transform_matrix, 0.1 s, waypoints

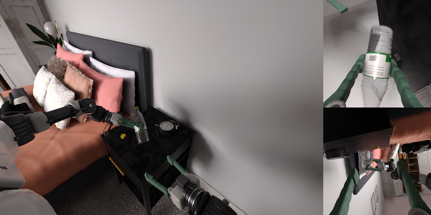R 494 223 120, 25 92 -31, -97 26 0, 100. L 639 455 106, 45 -84 -30, 36 47 -81, 57. Camera 256 50 626, 67 46 -58, 57 -82 0
right matrix: -0.077 -0.966 0.247 0.494 -0.299 0.259 0.918 0.223 -0.951 -0.003 -0.309 0.120; gripper: 0.100
left matrix: -0.822 0.356 0.445 0.639 -0.253 0.472 -0.845 0.455 -0.511 -0.807 -0.298 0.106; gripper: 0.057

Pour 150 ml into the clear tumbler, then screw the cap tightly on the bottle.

right matrix: -0.081 -0.964 0.251 0.494 -0.301 0.264 0.916 0.223 -0.950 -0.001 -0.311 0.120
left matrix: -0.856 0.294 0.425 0.640 -0.297 0.394 -0.870 0.455 -0.423 -0.871 -0.250 0.101; gripper: 0.056
